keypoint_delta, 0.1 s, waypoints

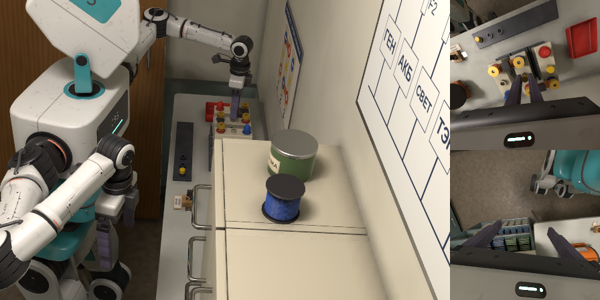R -158 965 938, 0 100 0, 23 0 97, 128. L 132 1073 1694, 0 100 0, 17 0 99, 17. Base. Camera 1253, 5 59 81, 100 -9 0

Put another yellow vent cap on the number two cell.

R500500500 L499502500499500483502500518 B500500500
